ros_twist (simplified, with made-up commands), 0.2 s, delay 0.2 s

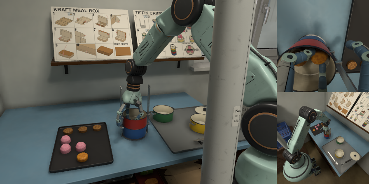R 473 209 93, -6 12 -99, 52 85 7, 63, tips 0 -28 148, 57 32 147, -23 12 147. Base. Camera -277 431 545, 88 -31 -37, -32 -95 3

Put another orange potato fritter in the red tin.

twist: {linear: {x: -0.002, y: 0.000, z: -0.002}, angular: {x: 0.00, y: 0.00, z: 0.00}}
gripper: {position: 0.049}
thumb: {thumb_x: 0.000, thumb_y: 0.000, thumb_z: 0.000}
index: {index_x: 0.000, index_y: 0.000, index_z: 0.000}
middle: {middle_x: 0.000, middle_y: 0.000, middle_z: 0.000}
cmd_vel: {linear: {x: 0.000, y: 0.000}, angular: {z: 0.00}}
